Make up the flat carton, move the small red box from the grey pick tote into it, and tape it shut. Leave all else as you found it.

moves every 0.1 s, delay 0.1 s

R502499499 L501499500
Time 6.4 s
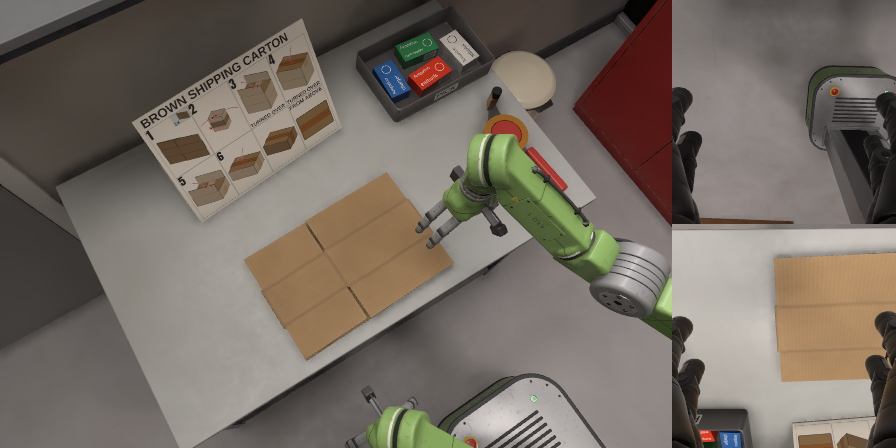C571 R568750340500600500416500447126t518426647i518574647m482574647r482426647e629715301 L535782241500600500584500553126t518574647i518426647m482426647r482574647e600747210

R515503520508493497500t500506500i500494500m500494500r500506500e503502501
R533510553521482491500t500512500i500489500m500489500r500511500
R545510576529474486500t500511500i500489500m500489500r500511500
R548505582532472483500t500509499i500489499m500489499r500510499
R545495579532472480500t500506500i500489500m500489500r500511500
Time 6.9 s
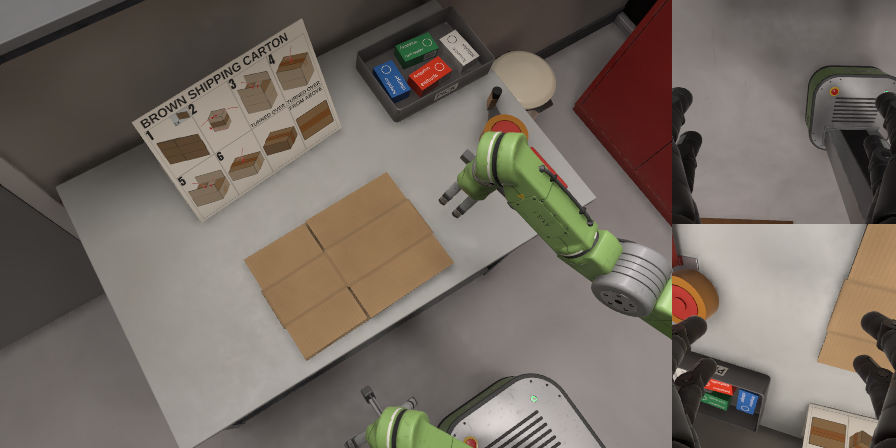C571 R581753364509595530434528430109t518438647i518563647m482563647r482437647e632720302 L535782241500600500584500553126t518574647i518426647m482426647r482574647e600747210

R542488573532473476500t500505500i500489500m500489500r500511500 L502499499
R538478566531474474500t500505500i500488500m500488500r500512500
R535472559530476472500t500507500i500489500m500489500r500511500
R532466552530477470500t500508500i500489500m500489500r500511500
R528463544530478468500t500508500i500488500m500488500r500512500
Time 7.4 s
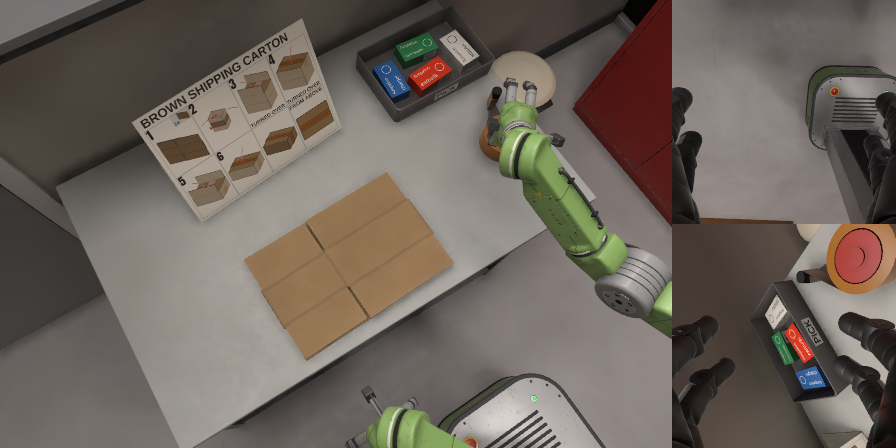C571 R600743400517560578490580441083t518447647i518546647m482546647r482454647e641735304 L535782241500600500584500553126t518574647i518426647m482426647r482574647e600747210

R523460534529480466500t500509500i500488500m500488500r500512500
R519457525529482465500t500509500i500488500m500488500r500512500
R514456516529484464500t500509500i500489500m500489500r500512500
R509457508529485462500t500510500i500495500m500495500r500505500
R504460498529487461500t500512500i500495500m500495500r500505500
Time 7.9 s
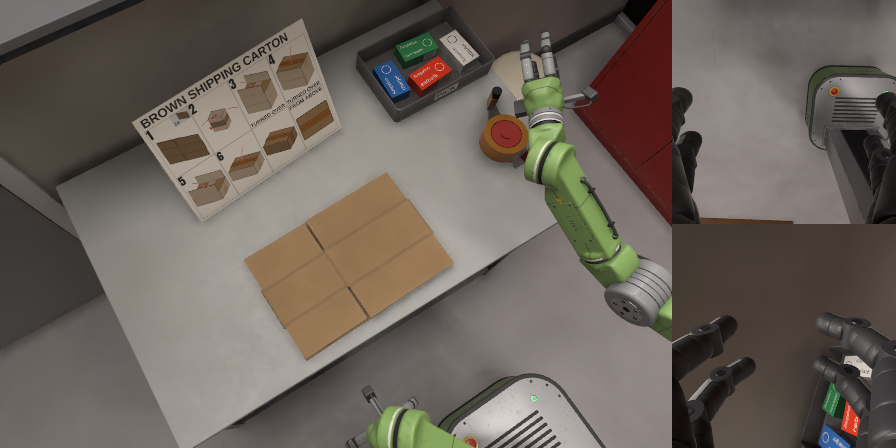C571 R608720416507506600555583492053t518461647i518529647m482529647r482471647e652747302 L535782241500600500584500553126t518574647i518426647m482426647r482574647e600747210

R500463490529488461500t500512500
R496468482529489461500t500503499i500491498m500491498r500509498
R493473475530491460500t500510497i500482494m500482494r500518494
R490480468530492460500t500503499i500497499m500497499r500503499
R487486463531493460500t500502501i500506502m500506502r500494502
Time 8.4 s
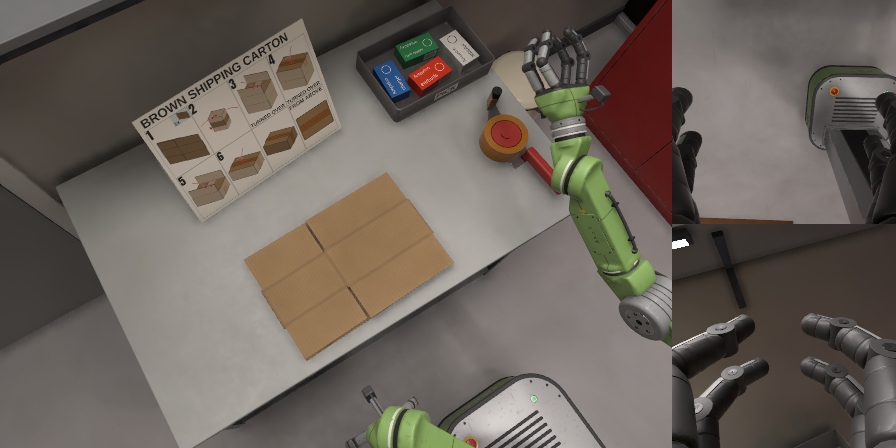C571 R605703408476462589592521534026t518475645i518517644m482517644r482483644e663758297 L535782241500600500584500553126t518574647i518426647m482426647r482574647e600747210

R486494458531493461500
R485502454531494461500
R485511451532494461500r500498500
R487518449533494461500i500501500m500501500
R489527447533493461500
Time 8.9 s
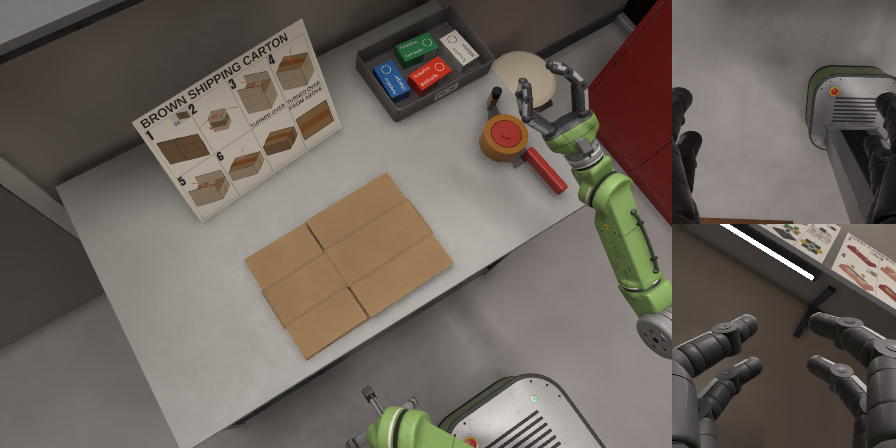C571 R596705382432452556570435529036t518474647i518526647m482526647r482474647e676767288 L535782241500600500584500553126t518574647i518426647m482426647r482574647e600747210

R492534447533493462500
R495529460525494472500
R498515480513496486500
hold
hold
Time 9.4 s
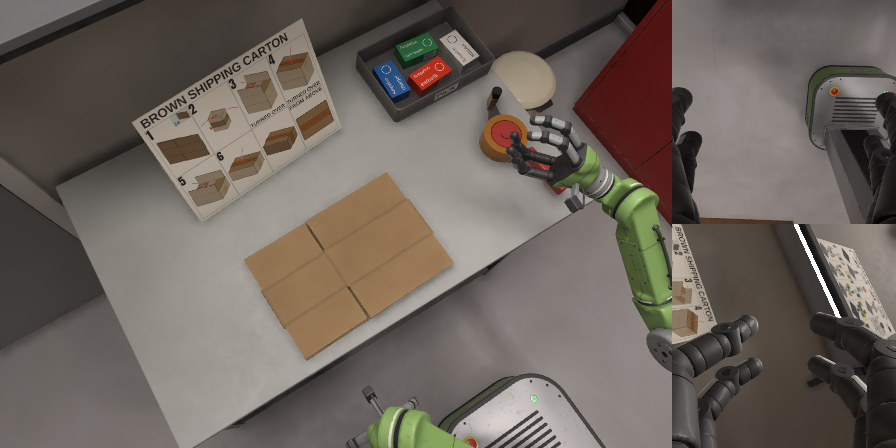C571 R593716366413466536538407505036t518474647i518526647m482526647r482474647e681771283 L535782241500600500584500553126t518574647i518426647m482426647r482574647e600747210

hold
hold
R502498498
R502497497
hold
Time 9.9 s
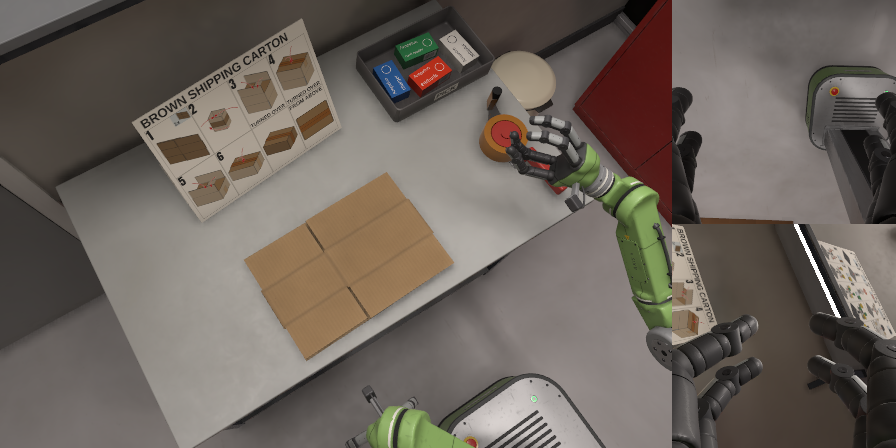C571 R593716366413466535537407505036t518474647i518526647m482526647r482474647e681771283 L535782241500600500585500553126t518574647i518426647m482426647r482574647e600747210

hold
R501500499
hold
R500502497499500498500 L500500503501501500500t500497500i500503500m500503500r500497500
R491515487493501490500 L497500523504505500500t500492500i500509500m500509500r500491500
R482530476488503482500 L494500546507509500500t500488500i500512500m500512500r500488500
R477538471485505477500 L492500558509511500500t500489500i500511500m500511500r500489500
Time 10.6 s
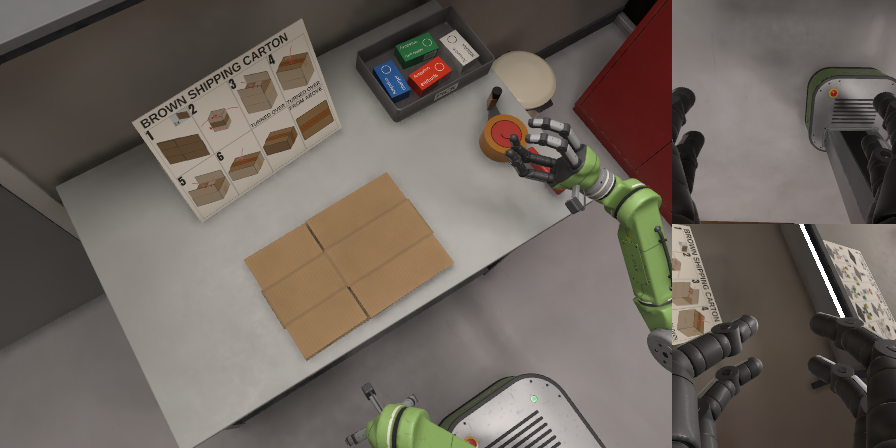C571 R592718364411473537532406508036t518474647i518526647m482526647r482474646e682770281 L534782245500600502586499551125t518571647i518430647m482430647r482570647e598747211

R476539471484505476500 L491500560510512500500t500492500i500511500m500511500r500489500
R477539472483505475500 L492500561510512500500t500494500i500511500m500511500r500489500
R477540472483506475500 L492500561510512501500t500495500i500511500m500511500r500489500
R477540472484506475500 L492500561511512502500t500495500i500511500m500511500r500489500
R476540472484506476500 L492500561511512502500t500493500i500511500m500511500r500489500
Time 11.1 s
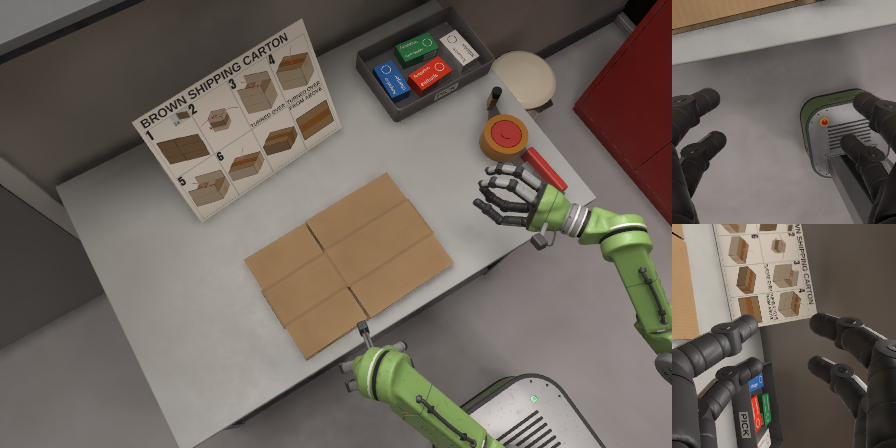C571 R579740349414522545493406533036t518474647i518526647m482526647r482474646e680765273 L529783276503599516594492532093t518557647i518447647m482447647r482553647e586748223

R476539472484506476500 L492499561511511502500t500492500i500511500m500511500r500489500
R476539472484507476500 L492499561511511503500t500491500i500512500m500512500r500488500
R475539472484507475500 L492500560512511504500t500491500i500510500m500510500r500490500
R475539472484507475500 L493500560512511504500t500491500i500505500m500505500r500495500
R475540472485508475500 L493500560511511504500t500492500i500504500m500504500r500497500
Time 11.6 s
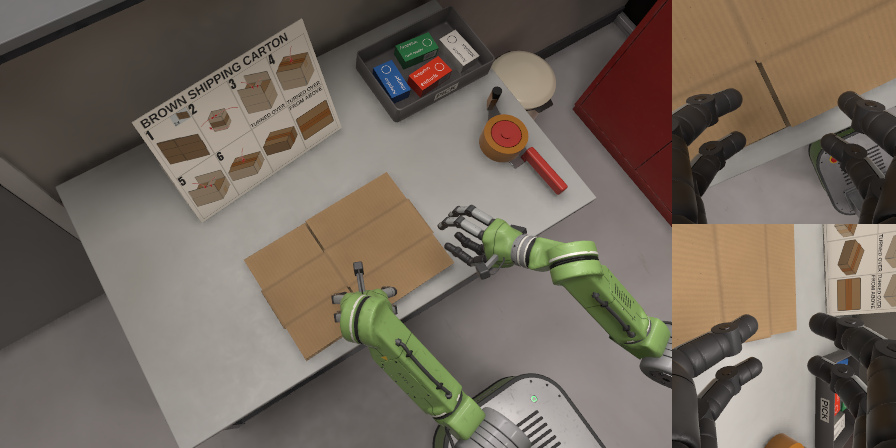C571 R567763335439567542462428559036t518474647i518526647m482526647r482474646e665756274 L524783308505595532599492510065t518545647i518463647m482463647r482537647e576747238

R476540473486508475500 L492500559511511505500t500498500i500502500m500502500
R478539476486507476500 L493505553511510505500t500494499i500512498m500512498r500488498
R483539480487507479500 L495510545511509505500t500498500i500501500m500501500r500499500
R489539485492504487500 L497518533508506504500t500495500
R495535490 L499523522
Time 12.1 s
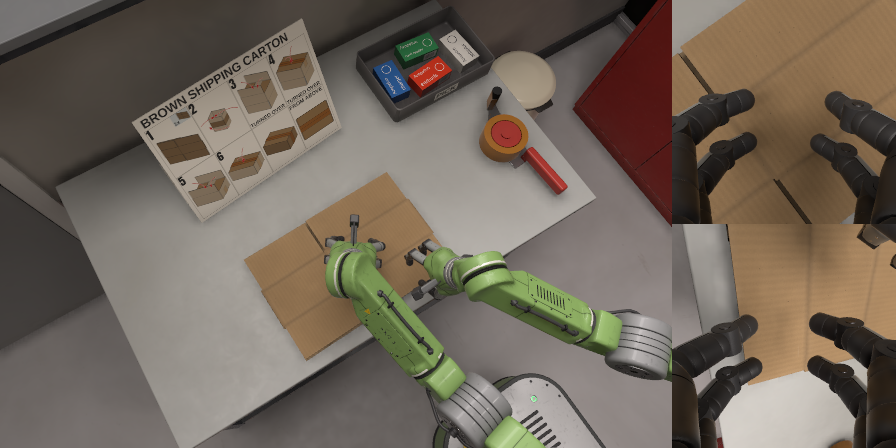C571 R556785322479594528448465578036t518474647i518526647m482526647r482474646e641740277 L519786336506588547600498491048t518536646i518472646m482472646r482528646e568742251

R500522495 L501516510i500497500m500497500
R502507498 L502505503
hold
hold
L501500499500500500500
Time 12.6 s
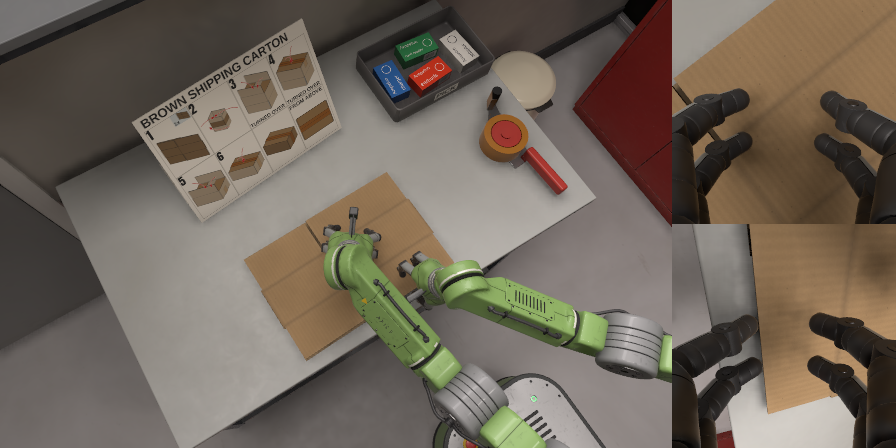C571 R555794319483595526448469579036t518474647i518526647m482526647r482474646e638740277 L519792342506587550599500488050t518533647i518467647m482467647r482533647e567742254

hold
R501500501
R501500501
hold
hold
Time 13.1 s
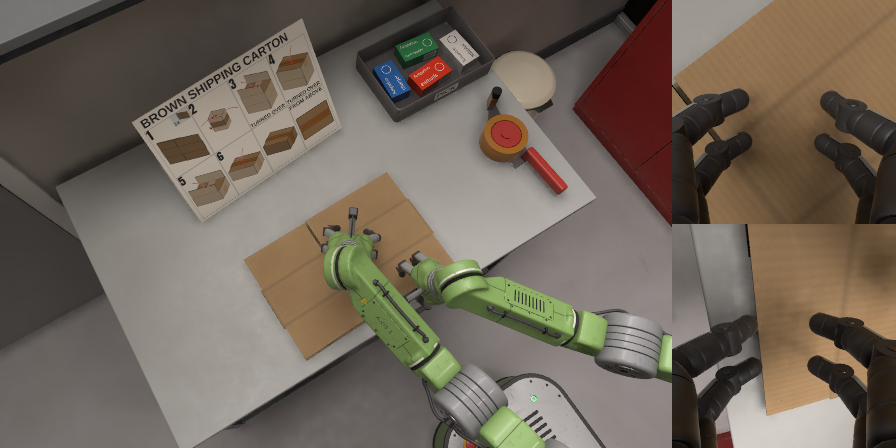C571 R554795320483595526448469579036t518474647i518526647m482526647r482474646e638740277 L518793342506587550599500488050t518533647i518467647m482467647r482533647e567742254

R503508498 L505507495
R504517497500501500500 L508515492
R504518499 L507517493
R500511502500500501500 L503511498
R499505504502500502500 L501506499
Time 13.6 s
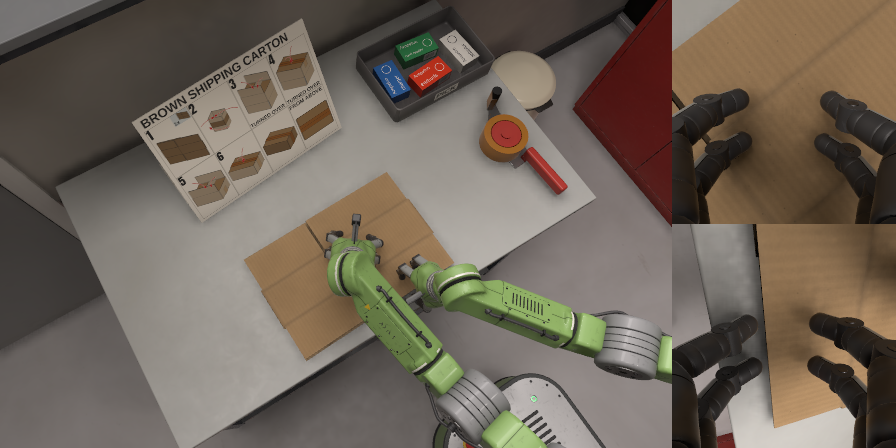C571 R555800319484595526448469580036t518474647i518526647m482526647r482474646e638742277 L520797340506587550599500489050t518533647i518467647m482467647r482533647e569745252

R498501505505500504500
R499499503510500507500
R501497500515500509500
R502493498519500512500 L502505499
R503489497522500514500
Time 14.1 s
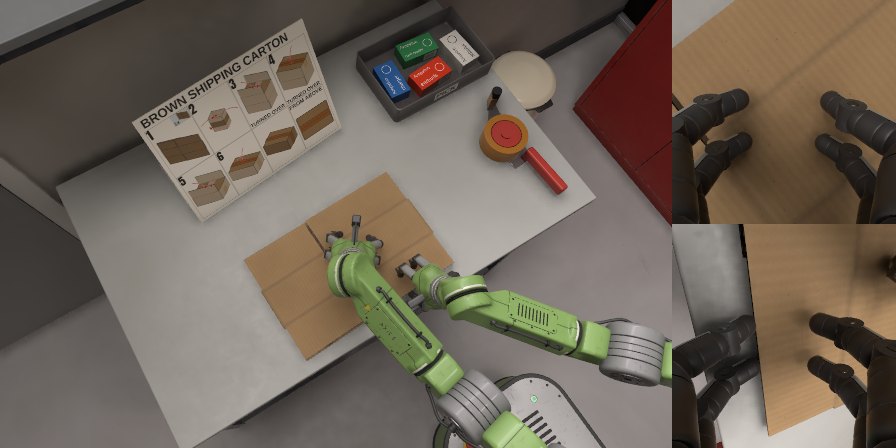C571 R554800320475589537451455575037t518473647i518526647m482526647r482473647e643748274 L520798340506586550599500489050t518533647i518467647m482467646r482533646e569745252

R503486496525500515500r500502500
R503486496526501516500t500503499r500503500
R502485497525501516500t500504499
R502485498523500515500r500504499 L502505498500501500500
R500485500519499512500t500505499r500505499 L502506498
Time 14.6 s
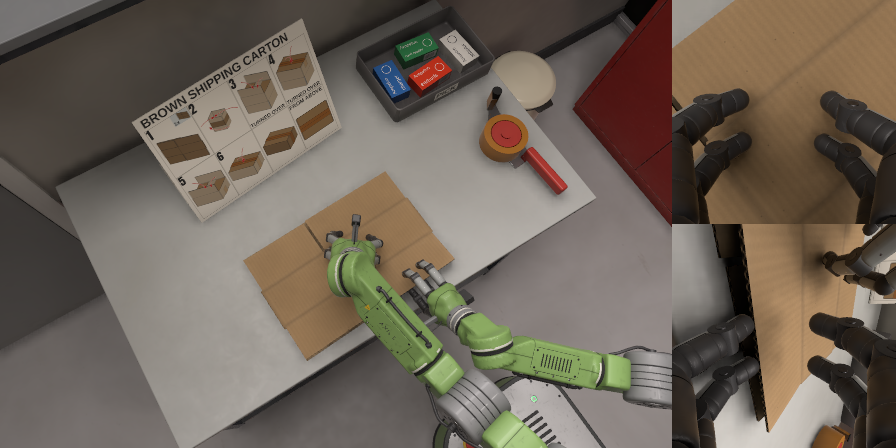C571 R555794319456559568468419550039t518471647i518526647m482526647r482471647e658762263 L520797341506586550599500489050t518533647i518467647m482467646r482532646e568745252

R499486502514499509500t500506499
R497487505508500505500r500506499
R497491507t500507499r500506499 Lr500503502
R496495507t500506499r500506499 Lr500504502
R497501506t500506499 Lr500505502
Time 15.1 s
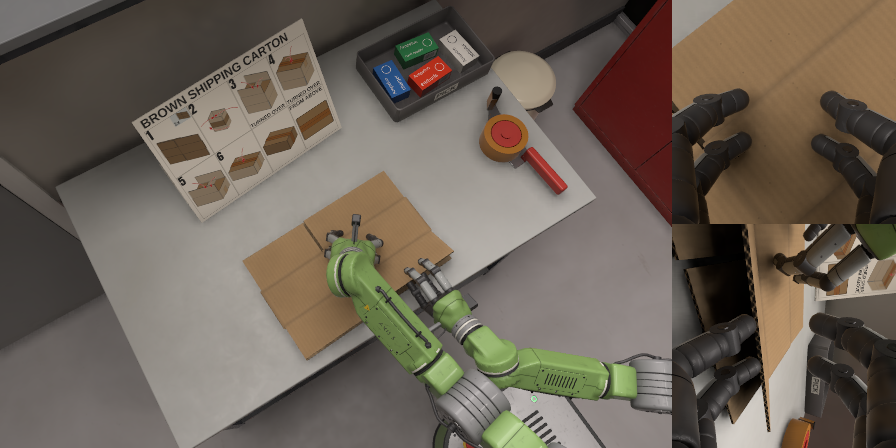C571 R554788321449538577479408532037t518473647i518526647m482526647r482473647e662766262 L520797341506586551599500488050t518533647i518467647m482467646r482530646e568745252

R497507506t500504499r500504499 Lr500506502
R497512507t500502500i500497500m500497500r500502500 Lr500507502
R497513508t501500500i500494500m500494500r500499500 Lr500508502
R497511507t500499500 L502503497
R498509505i500494500m500494500 L500492494r500508501
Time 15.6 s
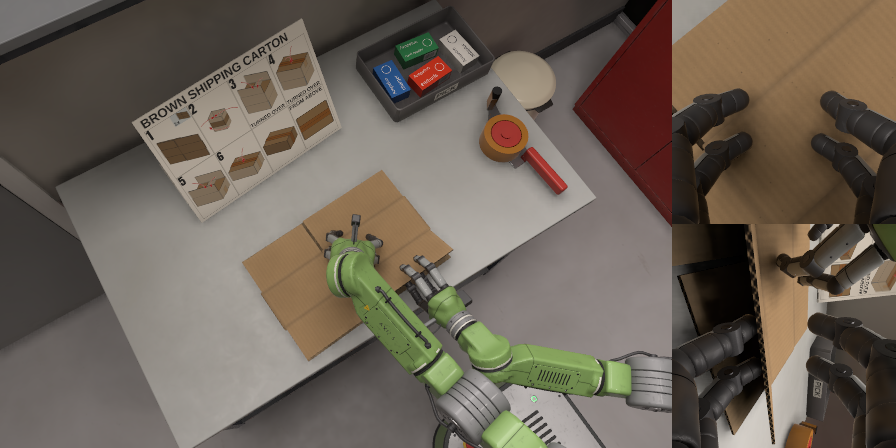C571 R552791323449538577479407532033t518475647i518524647m482524647r482475646e660766263 L520797341506586551599500488050t518533647i518467647m482467646r482530647e568745252

R499506503i500494500m500494500 L496478491r500508501
R501505501i500494500m500494500 L488462485e492493495
R503504499i500494500m500494500 L480452477t500497500i500503500m500503500r500497499
R503502498i500494500m500494500 L474452470t500491500i500508500m500508500r500489499
Ri500494500m500494500 L472457468t500488500i500512500m500512500r500487499
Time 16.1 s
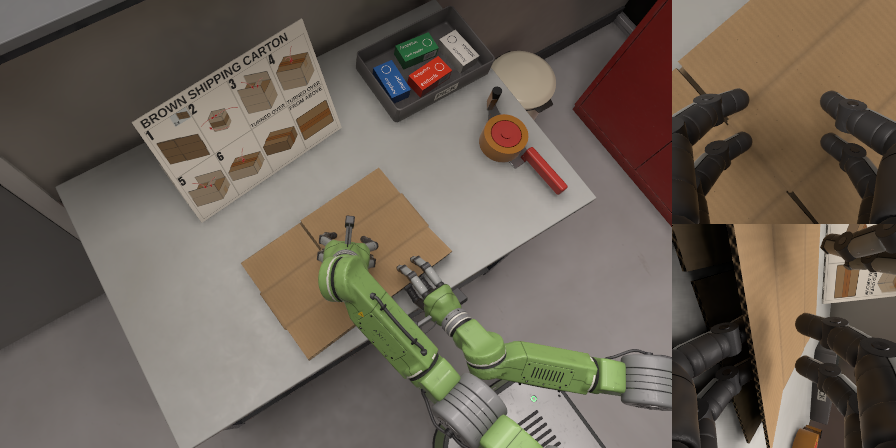C571 R551795325449538577479407532025t518474647i518515647m482515647r482474646e659767263 L515785335506586550599500488050t518533647i518467647m482467647r482538648e566743249

Ri500494500m500494500 L481474478t500487500i500512500m500512500r500487500
Ri500494499m500494499 L493489491i500512500m500512500r500487500
R502500500i500494499m500494499 L500498499t500494500i500505500m500505500r500489500
R502500500500500501500t500505499i500493497m500493497r500507499 Lt500496500i500505500m500505500r500494500
Rt500515495i500482490m500482490r500521493 Lt500498499i500503499m500502499r500497499
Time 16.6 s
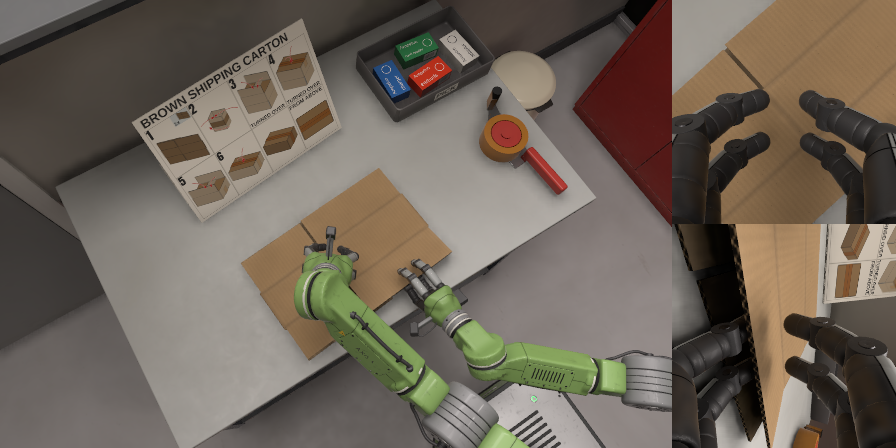C571 R551795324449538577479407532017t518474647i518507646m482507646r482474646e660767263 L507774326506586550599500488019t518517647i518482647m482483647r482519647e561738247

Rt500524491i500472482m500472482r500533486 Lt500494498i500509497m500508497r500493497
Rt500522491i500474482m500474482r500530485 Lt500499500i500501500m500501500r500498500
Rt500517493i500479486m500478485r500526487 Lt500501501
L502498499
R502498499 L503498499
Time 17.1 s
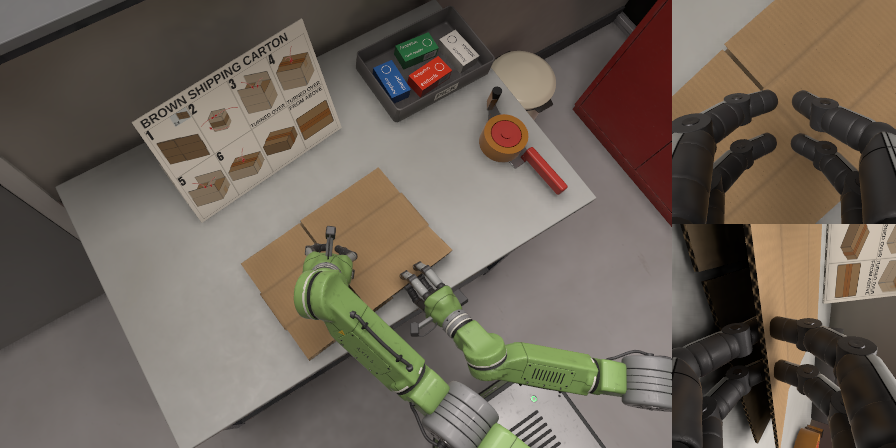C571 R551796324449538577480407532000t518484644i518497641m482498642r482484644e660767263 L507774326506586550599500488012t518514647i518486646m482486646r482515647e561737246

hold
hold
hold
R501498500
R501495500 L502495500
R501489500e498490501 L502488500e499490501
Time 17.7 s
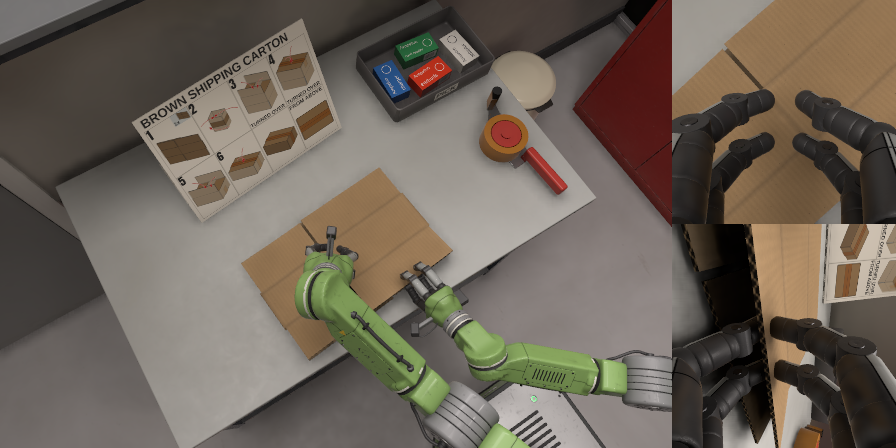C571 R552795324449538577480407532000t518484644i518497641m482498642r482484644e660767263 L507773326506586550599500488014t518515647i518485647m482485646r482515647e561738246

R501482500e498481501 L502481499e499482501
R501475499e498476501 L502475499e499476501
R502472499e499477500 L502473499e499474501
R502472499e499477500 L501472499e498474502
R502476500e498477501 L501475499e499476501
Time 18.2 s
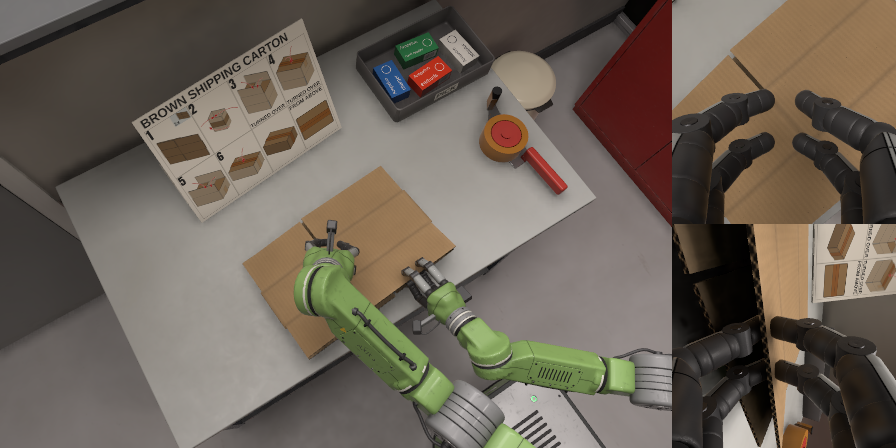C571 R551786324449538577480407532000t518483644i518497642m482498642r482485644e660759263 L507764326506586550599500488014t518515647i518485647m482485646r482515647e561729246

R501477500e498477501 L502476500e499477501
R501476500e498477501 L502477500e499477501
R502476499e499477500 L502477500e499477501
R502477499e499477500 L502477499e499477501
R502476499e498477501 L502477499e499477501
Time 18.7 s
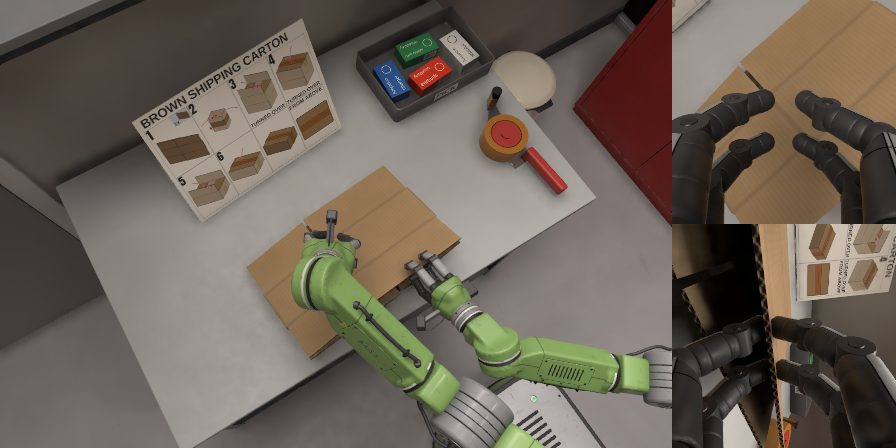C571 R551774324449538577479407532000t518483644i518497642m482498642r482485644e660747263 L507752326506586550599500488014t518515647i518485647m482485646r482515647e561717247

R501476500e498477501 L502477499e499476501
R501479500e498477501 L502479499e499477501
R501485500e498480501 L502484499e500482500
R502493499
hold
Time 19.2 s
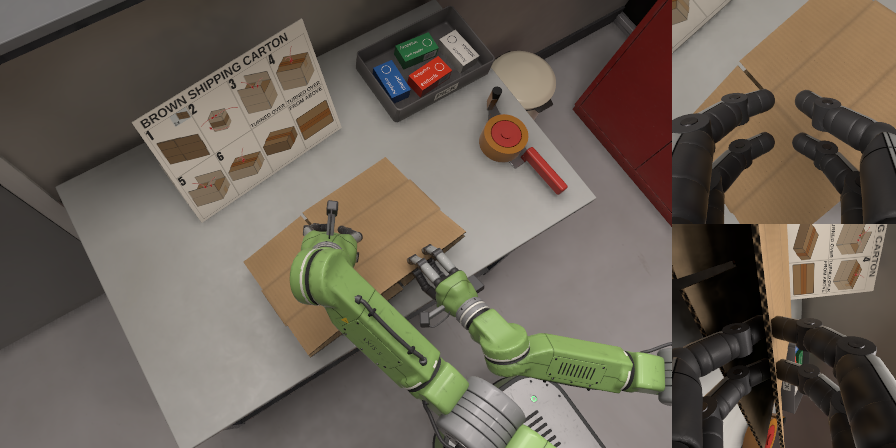C571 R551763324449538577479407532000t518483644i518497642m482498642r482485644e660734263 L507741326506586550599500488014t518515647i518485647m482485646r482515647e562706246

hold
R501497500
hold
R504497502 L501498498t500497500i500502500m500502500r500497500
R516489515493500495500 L495497491501501499500t500494500i500505500m500505500r500494500
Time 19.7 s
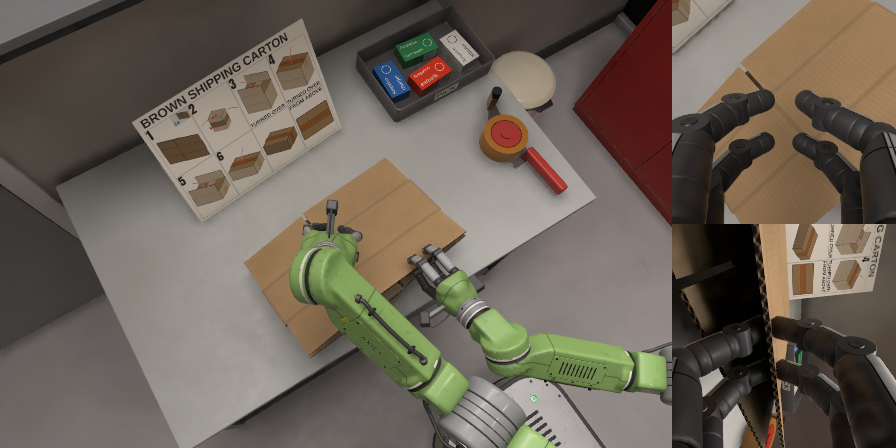C571 R551763324449538577479407532000t518483644i518497642m482499642r482485644e660735263 L507741326506586550599500488014t518515647i518485647m482485646r482515647e561706246

R530478530485500489500 L488496483502503499500
R538471539479499486500t500517492i500479485m500477484r500524489 L482500475503506498500t500494500i500505500m500505500r500494500
R539471541478498485500 L479508470503507497500t500494500i500505500m500505500r500494500
R539471541477497485500 L476515467503508496500i500505500m500505500r500495500
R538473540478498485500 L475517467504507496500i500505500m500505500
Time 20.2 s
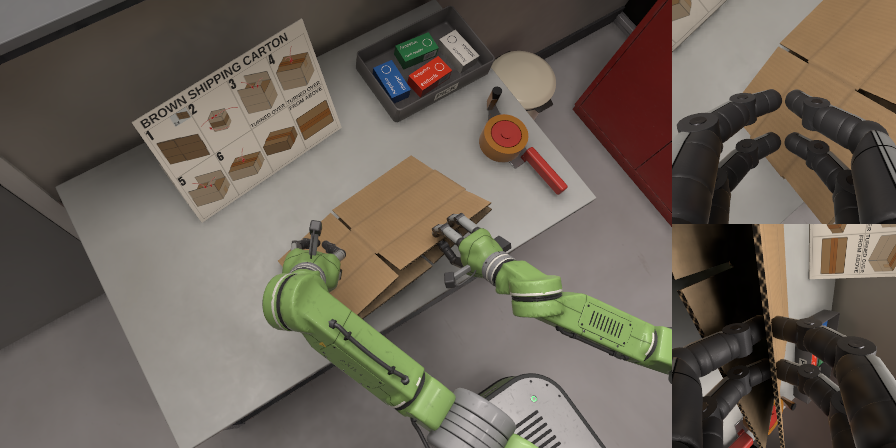C571 R565754339458564564463423553000t518484644i518497642m482498642r482485644e662728270 L501742317512584552598497481000t518507647i518491647m482491647r482508647e556704242

R526480527485499490500 L483511477503505498500t500493497i500509497m500508497r500491496
R512490511 Lt500490495i500513494m500512494r500487493
R505497501498500499500 Lt500496498i500505498m500504498r500494498
L504498499t500496498i500505497m500505498r500494497
R503498499500500500500 Lm500505498
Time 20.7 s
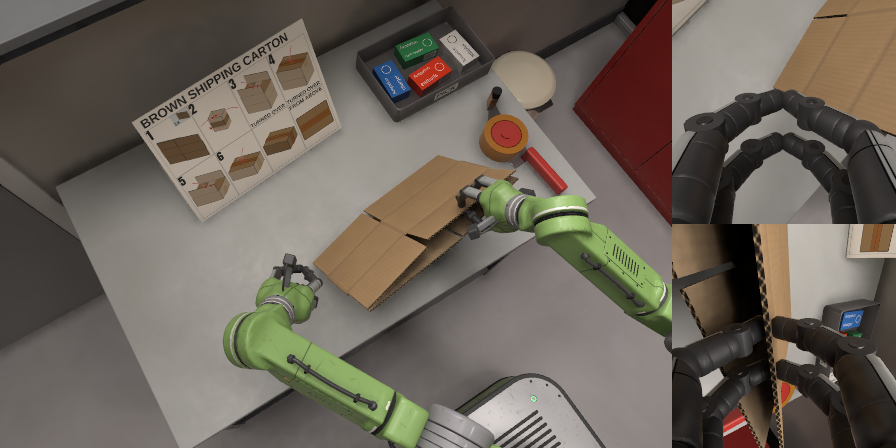C571 R575748349467582548452442566000t518484644i518497642m482498642r482485644e659719280 L493747308519582554596495474000t518505647i518493647m482494647r482505647e550703237

Lt500496498
hold
R500500500 Lm500505498
R500500500 Lt500497498
hold
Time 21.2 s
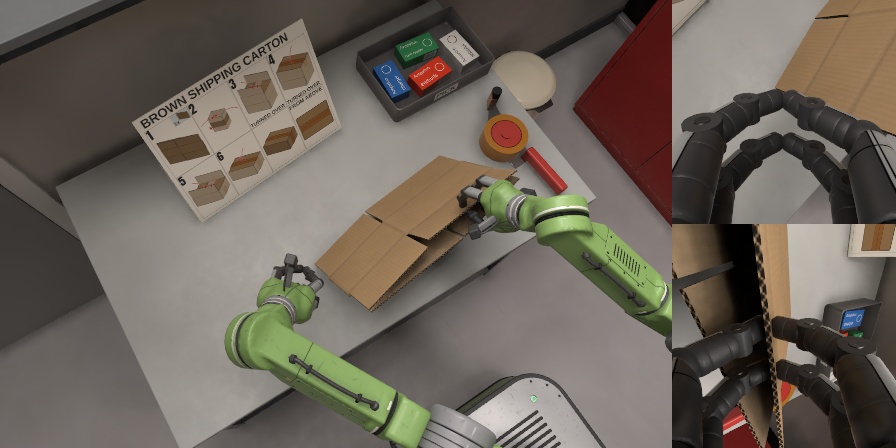C571 R575748349468582548451442566000t518484644i518497642m482498642r482485644e658719280 L493747308519582554596495474000t518505647i518493647m482493647r482505647e550703237

Li500505498m500504498r500495498
hold
hold
B502498504
Lm500504498 B509493515
B520486533
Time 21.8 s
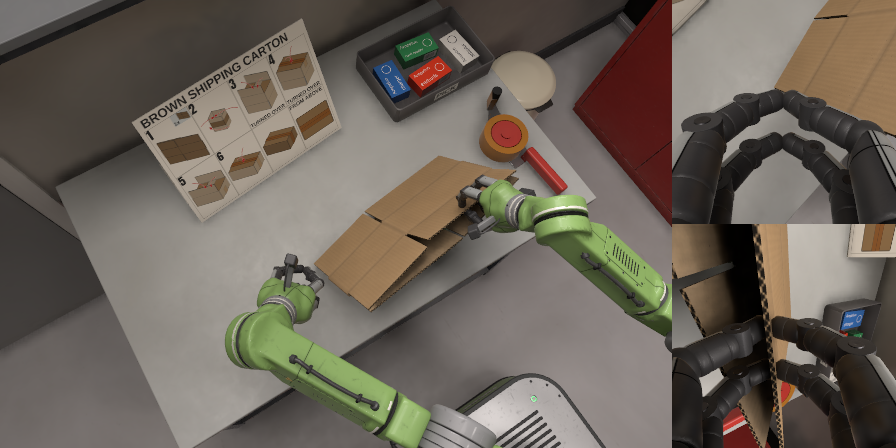C571 R574748349468582548451442565000t518484644i518497642m482498642r482485644e658719280 L493747307519582554596495474000t518505646i518493646m482493647r482505647e550703237

Lt500497499i500504498 B531479550
B538474561
B541472566
Lt500497498 B539473564
Ri500478484m500476483 B534477556
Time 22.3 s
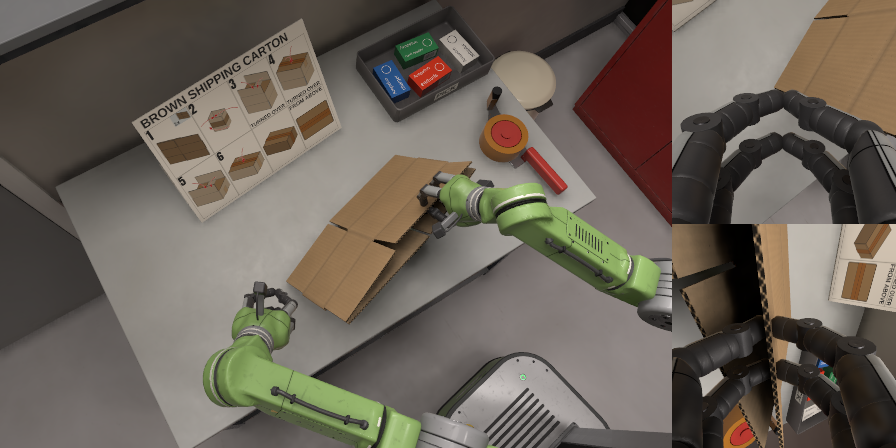C571 R552748351460582541441442556000t518484644i518497642m482498642r482485644e647718297 L480747295509582556599495491000t518505647i518493646m482493646r482505647e547703236

Lt500498498 B526483543
B515490525
Lr500496498
R503498497
hold
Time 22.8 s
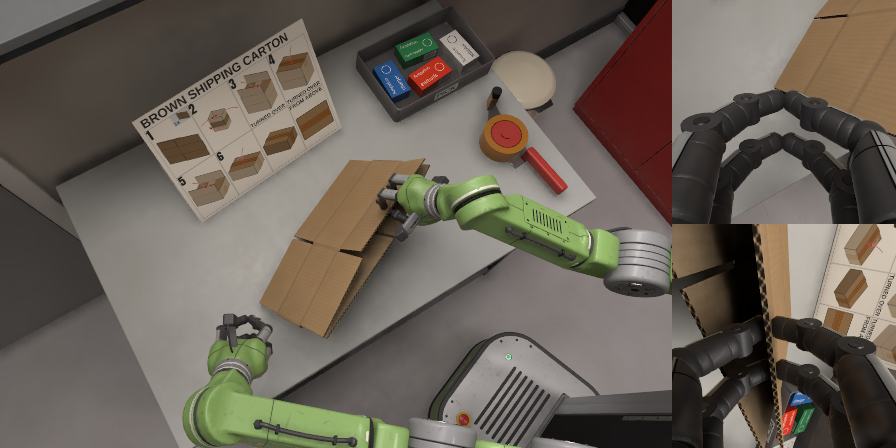C571 R535748349455582536434443548000t518484644i518497642m482498642r482485644e637719307 L470748284502582557600495504000t518506646i518493646m482493646r482505647e546703234

Lm500503498
hold
hold
Lr500496498
hold
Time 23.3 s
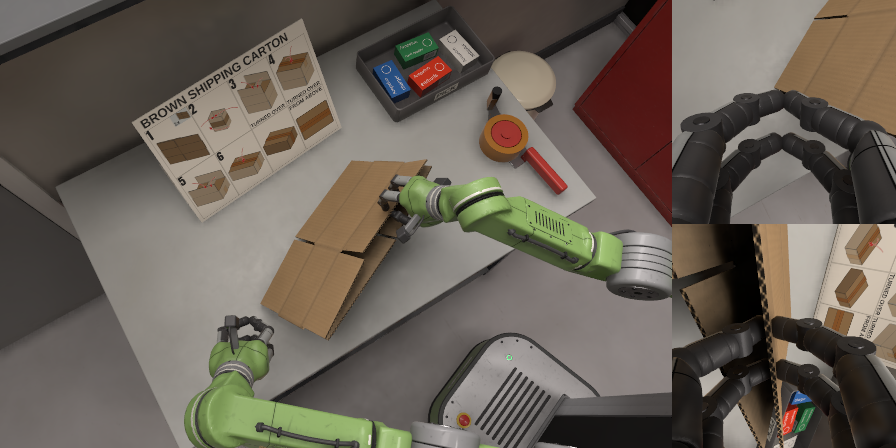C571 R536748349455582536434442548000t518484644i518497642m482498642r482485644e636719307 L471747284502582557600495504000t518506646i518493646m482492646r482505646e546703234

hold
hold
R510488521494499493500 L522509510503511504500
R517478543488498486500 L541520522507521508500
R521471555485497482500 L551528529509526510500i500503499
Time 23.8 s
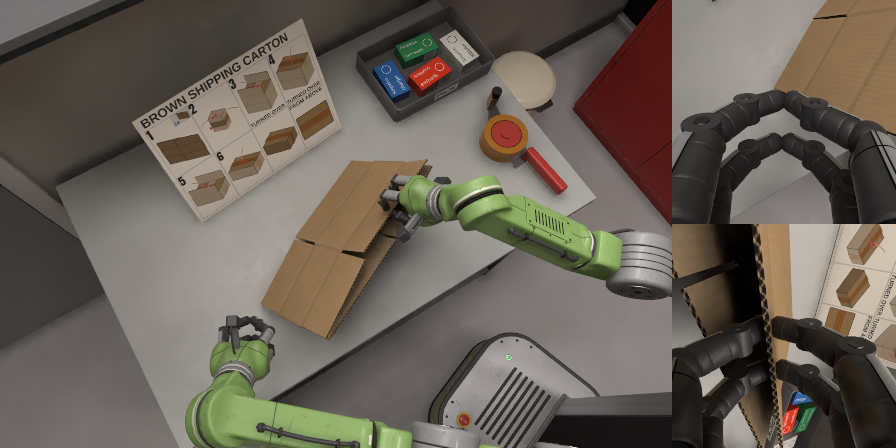C571 R537747351458584534432446549000t518484644i518497642m482498642r482485644e635717309 L473748285503581558600497499000t518506646i518493646m482492646r482505646e547705234

R521475553485497482500 L550526529509527511500
R519480547486497482500 L546527527510527511500
R517488538487497484500 L541528523510524510500r500497498
R513499526492498490500 L532530520507515506500
R509508517 L525529517504506503500
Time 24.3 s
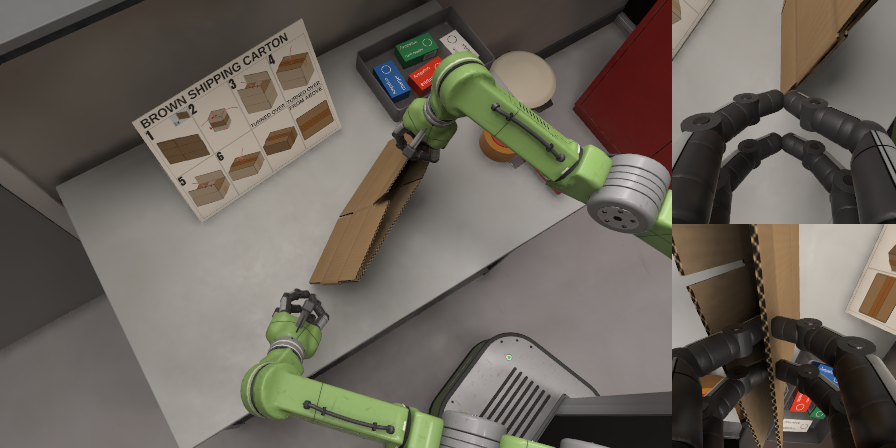C571 R546738376486599509417483554000t518484644i518497642m482498642r482485644e621691331 L497762300516573566588519457000t518506646i518493646m482492646r482505646e561721236

R506509507 L515518511
R504502503500501501500 L507506504
L502499500500500500500
hold
R501499499 L502498501
